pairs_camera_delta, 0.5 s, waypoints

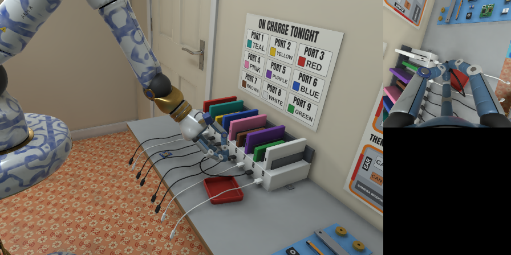R 87 72 770, 70 70 15, -71 68 16, 3, tips 0 -3 146, 11 5 147, -12 5 147. Base. Camera 1367, 4 -88 -47

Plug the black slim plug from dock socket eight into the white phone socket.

position x=+28 y=+7 z=+26 rotation rx=-25.7 ry=-12.4 rz=-17.7 grip=-3 thumb thumb_x=+0 thumb_y=+8 thumb_z=-4 index index_x=-14 index_y=-6 index_z=-8 middle middle_x=+15 middle_y=-7 middle_z=-8
